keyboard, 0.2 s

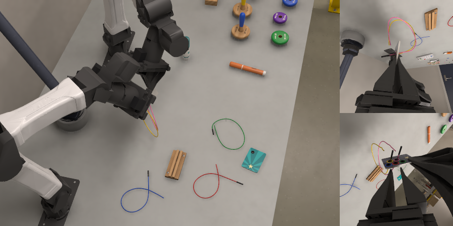R -123 1089 807, 53 79 30, 49 -57 65, 18. L -93 1091 847, -36 82 -44, 61 -15 -78, 2. Camera 1278, -3 82 57, 100 4 0

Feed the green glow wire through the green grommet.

R> r13 s13 k3 q5 l1 x1 L> a2 f2 w1 j1 x2
